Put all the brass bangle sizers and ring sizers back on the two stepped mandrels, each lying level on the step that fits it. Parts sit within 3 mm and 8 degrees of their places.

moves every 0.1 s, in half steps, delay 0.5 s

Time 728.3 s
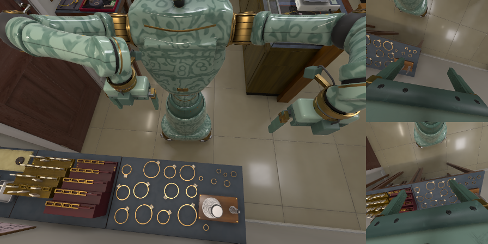C566 R460623315500600499600500496110e394574344 L574614290500600499600500497110e610583348

hold
L500500502 B501497500
R500500502 B504490500
B509480500
R494500500 B513470500
B517461500
L496498499 B520454500
B522448500
B524444501
B525442501
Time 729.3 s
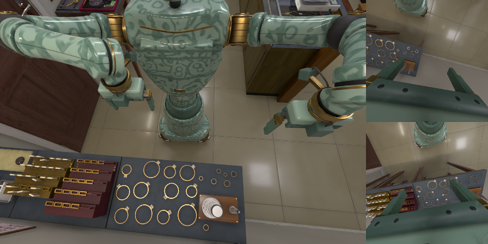C566 R454623313499600499600501496110e389574342 L568614288500600499600500497110e606583346

B525442500
B525444500
B523448500
B520453500
B517460500
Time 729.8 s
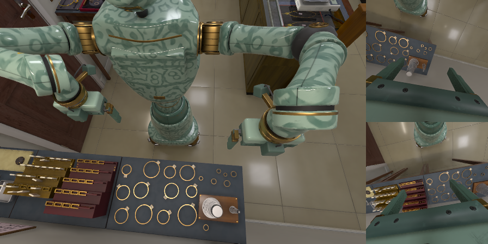C566 R427623303500600499600500497110e364574333 L541614277500600499600500497110e580583336

B514469500
B510478500
B505488500
hold
hold
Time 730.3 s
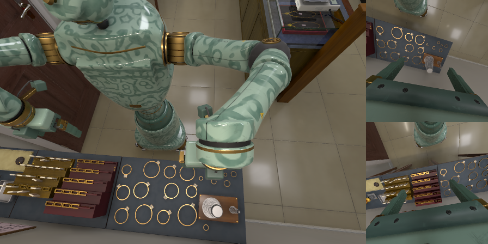C566 R400623292500600500600500496110e334574321 L514614266500600499600500497110e550583325

hold
hold
hold
hold
hold
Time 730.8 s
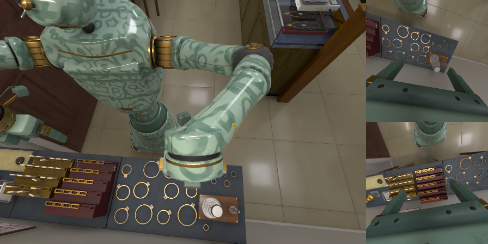C566 R390623288500600500600500496110e324574317 L504614263500600499600500497110e540583321

L508504500498506500500
L516512496496512499500
L525520494493520498500
L532526494493528496500
L535530493491532496500
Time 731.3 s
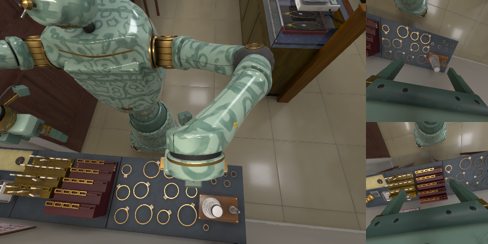C566 R390623288500600500600500496110e324574317 L504614263500600499600500497110e540583321

L537532491490534494500
L537530491490534492500
L535528491490534492500
L533528494490534492500
L532528494490534492500
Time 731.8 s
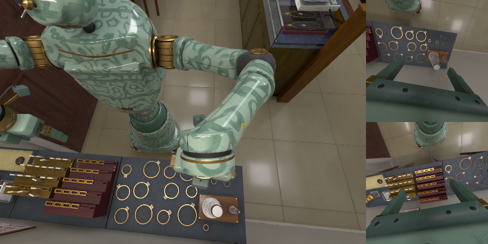C566 R390623288500600500600500497110e324574317 L510619261502600494598497479110e544588322

L532526494491534490500
L532526494491534490500
L530526495491532490500
L528524495491532488500
L526522496491532488500
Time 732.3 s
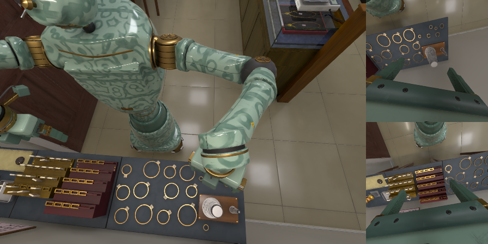C566 R390623288500600500600500496110e324574317 L520627259505599484586487450110e550598326

L526522496491534488500
L524520496492534485500
L524520496492532485500
L522520498492532485500
L520518499492532485500
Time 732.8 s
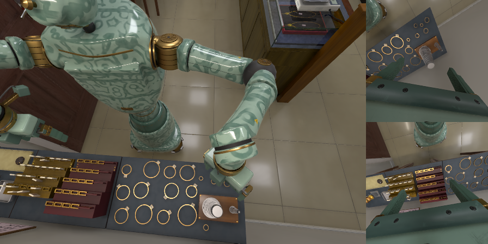C566 R390623288500600500600500496110e324574317 L528634257509596474565475428110e554606331

L520518499492530484500
L520516497494532483500
L518516498494532483500
L516516500494530483460
L516514500494530483460
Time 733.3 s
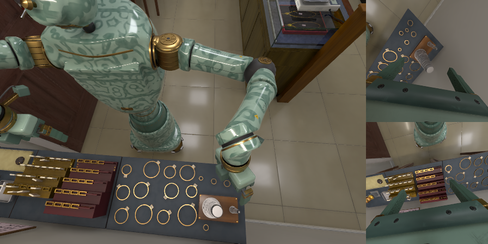C566 R390623288500600500600500496110e324574317 L534640256512593464536462415110e557610337

L515512500493530481460
L513512501493530481473
L513512501493530481500
L513512501495530481500
L511510501495528479500
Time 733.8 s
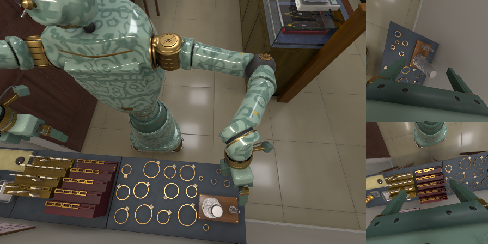C566 R390623288500600500600500496110e324574317 L539645255515588455504454411089e560613343

L509510502495528479500
L509510502495528479500
L507508502495528479500
L507508502495528479500
L505506503495528479500
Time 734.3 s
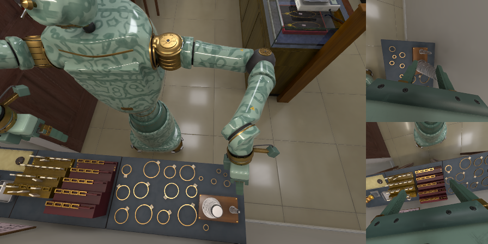C566 R390623288500600500600500496110e324574317 L543648255517583446470452417047e561614350

L503506503494528477500
L503506505494528477500
L503506505494526477500
L501506504494526477500
L499504504494526475500
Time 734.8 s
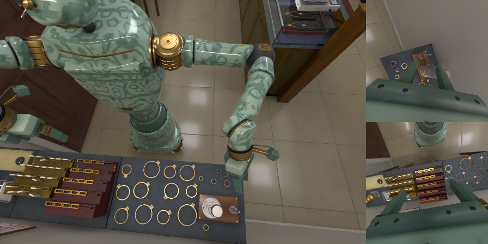C566 R390623288500600500600500496110e324574317 L545651255518576438441458431047e562614356

L499502504494526475500
L499502504496526476500
L497504505496524476500
L498502507494524475500
L495500505494522477500
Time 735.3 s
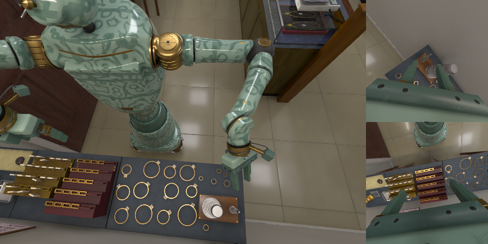C566 R390623288500600500600500496110e324574317 L546653256517569430418471451047e563614361

L495500505495518481500
L497500505497512486500
L499500502498508492500
L498500500499504496500
hold
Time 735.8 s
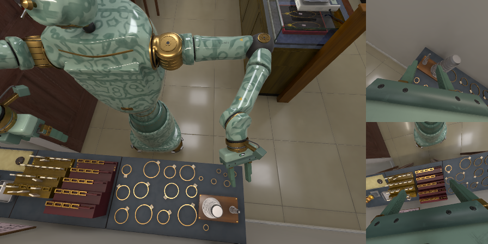C566 R390623288500600500600500497110e324574317 L545653257516562423404491473047e563613366

hold
hold
hold
L500512502500500500488
L500530502
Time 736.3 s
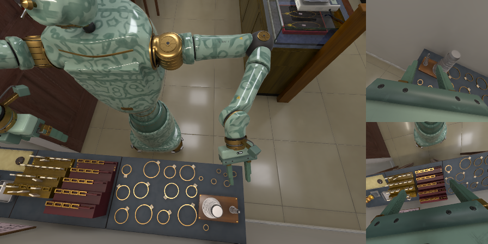C566 R390623288500600500600500496110e324574317 L545654258515559421402500481047e563612368

L498556500
L498580500
L499594502
L499598504
L499592504
L499582502
L499566502
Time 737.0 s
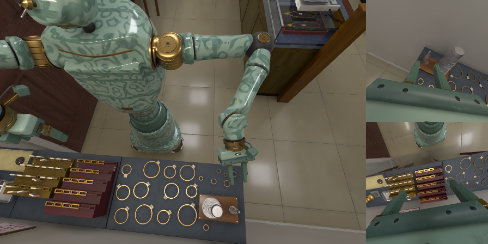C566 R390623288500600499600500497110e324574317 L545658258515559421402500481035e563613367

L500550502
L500534502
L498520500
L500508502
hold
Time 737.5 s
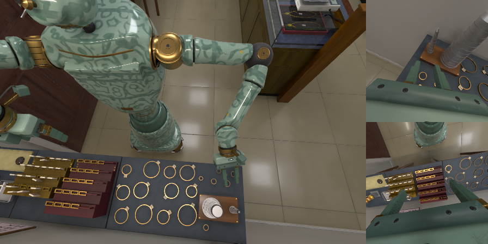C566 R390623288500600499600500496110e324574317 L544685258515559420402500481035e563617359

L500498500
hold
hold
hold
hold
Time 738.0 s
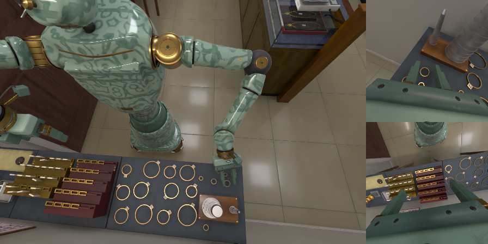C566 R390623288500600500600500496110e324574317 L544694258515559420402500481035e562620355

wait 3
L500506500
L500516500
L500522500
L500524500
L500520502
L500514502
L500508502
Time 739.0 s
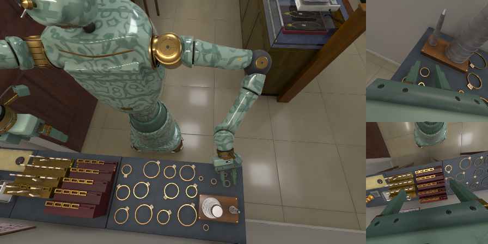C566 R390623288500600500600500497110e324574317 L544694258515559420402500481035e562620355

hold
hold
L500500500500500500465
hold
hold
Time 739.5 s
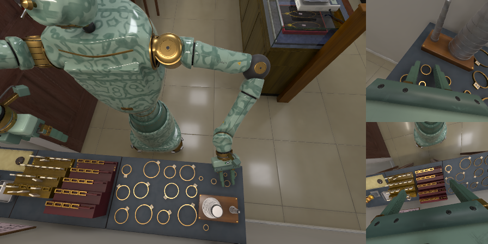C566 R390623288500600500600500497110e324574317 L544700258515558420402500481035e561623353

hold
hold
hold
L498488500
L500472498500502500500
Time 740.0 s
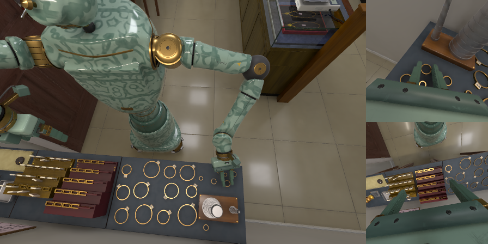C566 R390623288500600500600500496110e324574317 L544700258515558420402500481026e561623352

L504448491500504500500
L507428480500506500500
L508418465500508500500
L509414452498508500500
L508416449498506500500
L503420448500504500500
L499430449500504498500
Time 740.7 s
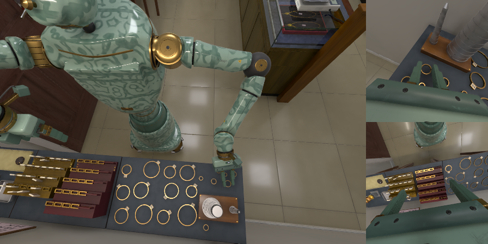C566 R390623288500600500600500496110e324574317 L544694257514559420402500483026e562621355

L498442451
L499466457500502500500
L501486463
L502500475
L501508487
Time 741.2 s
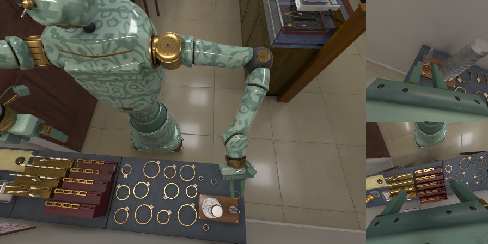C566 R390623288500600500600500496110e324574317 L546673245509559420401500488026e562618355

L501508498
hold
hold
hold
hold
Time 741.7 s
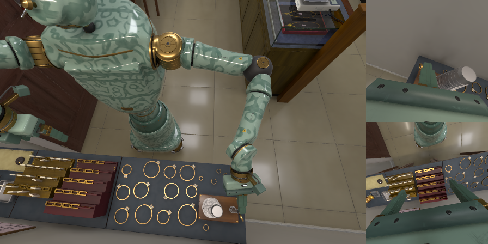C566 R390623288500600499600500497110e324574317 L546665235508559420400500490000e561619347

hold
hold
hold
hold
hold
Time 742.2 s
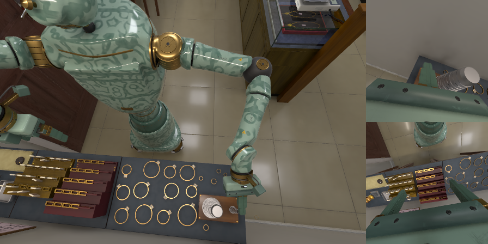C566 R390623288500600500600500496110e324574317 L547666234508559420400500490000e560619347

hold
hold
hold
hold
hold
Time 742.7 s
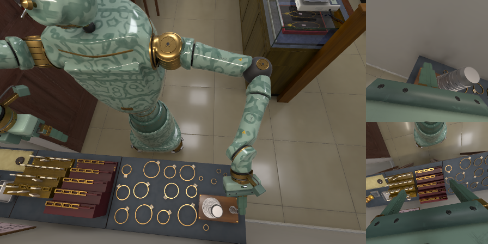C566 R390623288500600500600500496110e324574317 L547666234508559420400500490000e561619347

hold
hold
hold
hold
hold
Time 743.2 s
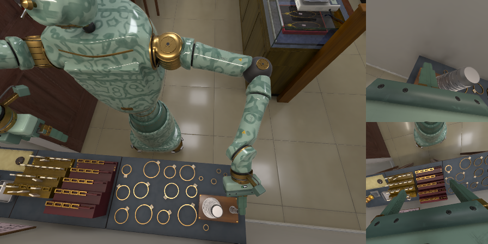C566 R390623288500600500600500496110e324574317 L547666234508559420401500490000e561619347

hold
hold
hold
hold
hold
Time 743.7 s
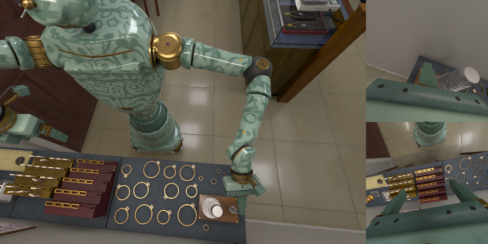C566 R390623288500600500600500496110e324574317 L547666234508559420401500490000e561619347

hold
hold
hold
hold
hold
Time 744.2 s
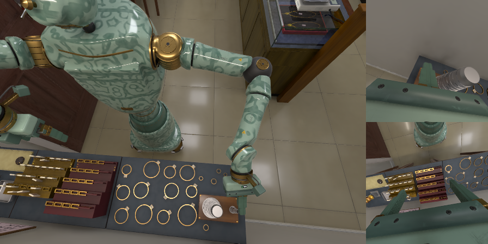C566 R390623288500600500600500496110e324574317 L547666234508559420401500490000e561619347

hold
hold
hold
L501500512500496500500
L505500530500490500500
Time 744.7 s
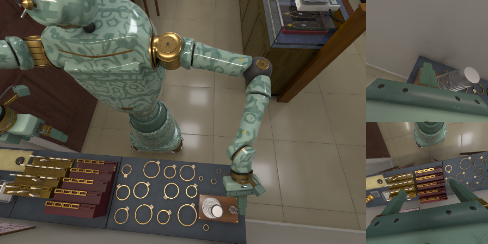C566 R390623288500600500600500496110e324574317 L547666234508559420401500490000e561619347

L510500555500480500500
L513504575500472500500
L515510583502468500500
L515516583502466500535
L514528573500464500500
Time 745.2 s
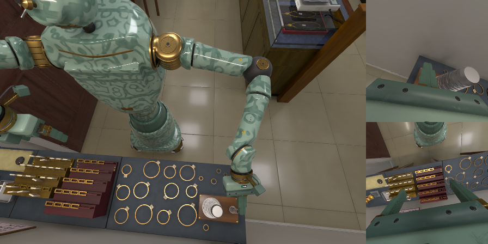C566 R390623288500600500600500496110e324574317 L547666235509559420401500489000e561619347

L514540563500462500500
L512552548502462500500
L510562539502464500500
L508570531502468500500
L508568525500472500500
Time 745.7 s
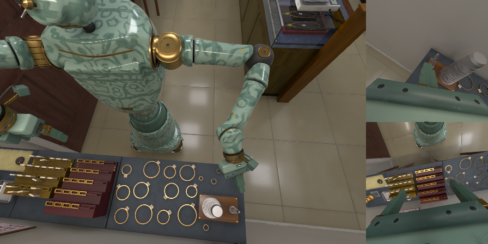C566 R390623288500600500600500496110e324574317 L550668253528559424406500465009e563616358

L506560517500478500500
L503548512500486500500
L500534506
L501520504
L500510502
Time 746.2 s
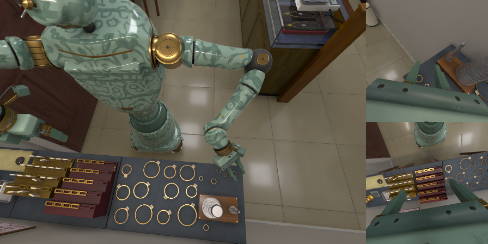C566 R390623288500600500600500496110e324574317 L553682266551559437423500437035e562620354

L500502500
hold
hold
hold
L500490502500496500500
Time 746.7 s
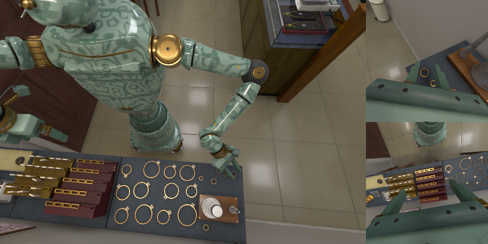C566 R390623288500600499600500497110e324574317 L553694268558559443430500429035e560625349

L500482502500490500500
L500480502500482500500
L500480502502476500500
L500484502502472500500
L500490502500472498500e487510464
L500496502500476498500
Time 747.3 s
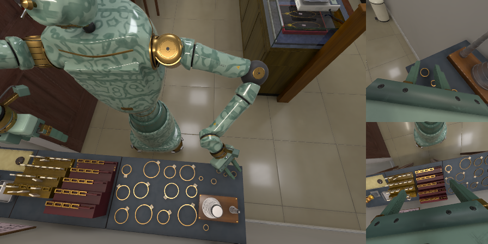C566 R390623288500600500600500496110e324574317 L553694268558559443430500428035e560625348

L500502502500480500500
L500512502500484500500
L500520502500490500500
L500520502500494500500
L500516502
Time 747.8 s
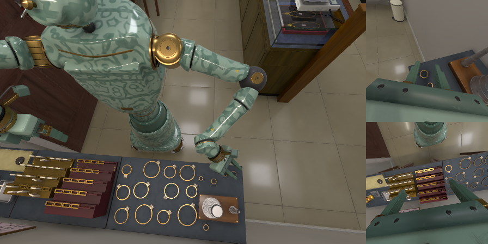C566 R390623288500600499600500496110e324574317 L554690269569559458448500415035e558627342

hold
hold
hold
hold
hold
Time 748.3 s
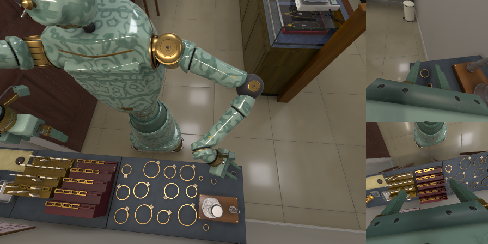C566 R390623288500600500600500497110e324574317 L554693269574559467459500409035e556630337

L500492500500504500500
L500486498500510500500
L500482498500518500500
L498482499500524500500
L498486500500528500500
L498490500500528500500
L500496500500524500500
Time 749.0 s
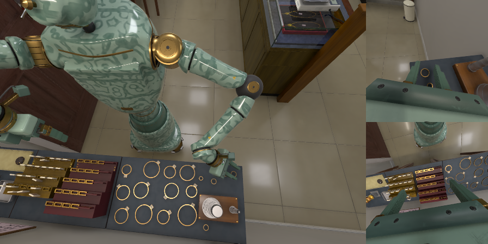C566 R390623288500600500600500496110e324574317 L554693269573559466458500409035e556630337

L500502498498520500500
L500512500498516500500
L498522500500510500500
L500520502
L500514500500502500500
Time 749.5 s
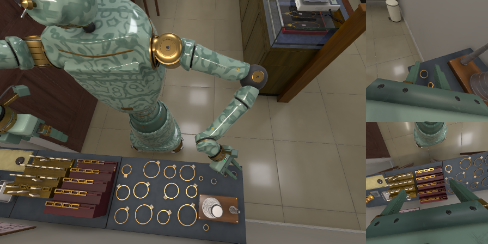C566 R390623288500600500600500496110e324574317 L554690268565559452440501420035e559625345

L500506500
hold
hold
hold
hold
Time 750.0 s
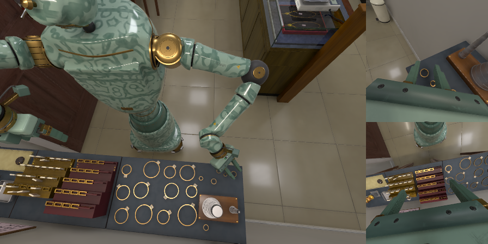C566 R390623288500600500600500496110e324574317 L554693268558559444430500428035e560625348

L500494502500496500500
L500490502500490500500
L500486502500480500500
L500484502500472500500
L500486502500466500500
L500488502500464500500
L500492502500464500500
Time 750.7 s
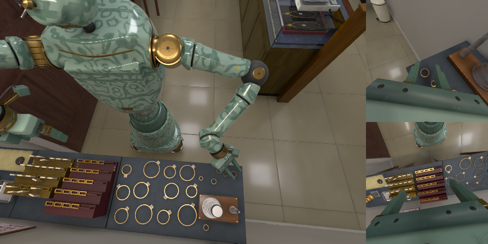C566 R390623288500600500600500496110e324574317 L554694268559559445432500427035e560625348

L502492501500464500500
L502494501502464500500e478510456
L500496502502466500500
L499500502500470498500
L501504504500474498500
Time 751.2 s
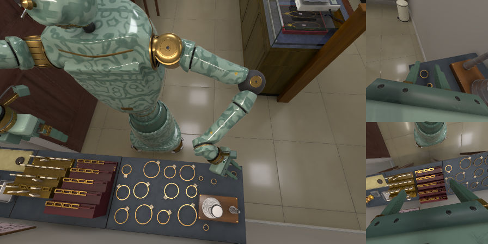C566 R390623288500600500600500496110e324574317 L554690269572559463454500411035e558628341

L501512504500480500500
L500518502500486500500
L500518502500492500500
L500516502
hold
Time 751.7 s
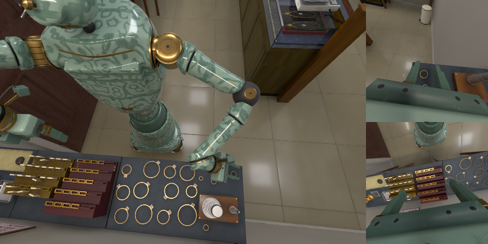C566 R390623288500600499600500497110e324574317 L554690269580559486483500401035e552632331

hold
hold
L500500500
hold
hold
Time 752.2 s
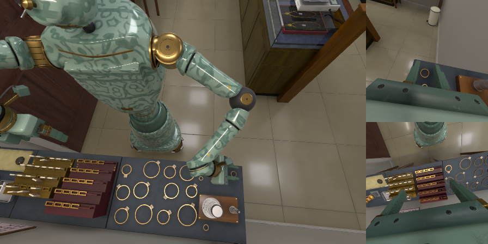C566 R390623288500600500600500497110e324574317 L554694269581559494493500400035e550634327

hold
L498494500500504500500
L498488500500512500500
L500484498500522500500
L501484498500532500500
L500488498500536500500
L498490499500538500500
L498492499498540500500
L500492500498540500500
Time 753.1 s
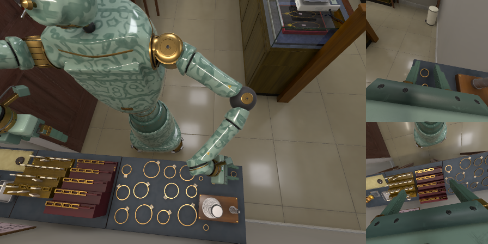C566 R390623288500600500600500496110e324574317 L554693269580559492490500401035e550634328

L500494500500538500500
L498498499500538500500
L498500499500534502500
L498504500500530502500
L500510500498524500500
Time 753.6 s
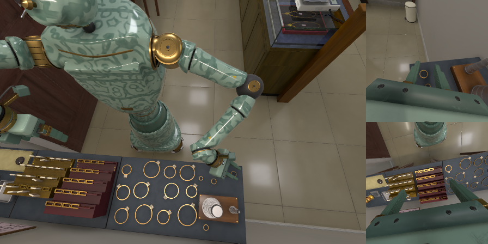C566 R390623288500600500600500497110e324574317 L554690268573559465457500410035e557629338

L500516500498518500500
L500520500500510500500
L500518500
L498510500
L499502502
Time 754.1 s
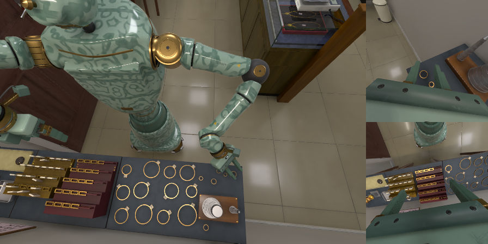C566 R390623288500600500600500496110e324574317 L553690268558559444430500428035e561623349

hold
hold
hold
L500492500500496500500
L500486502500488500500
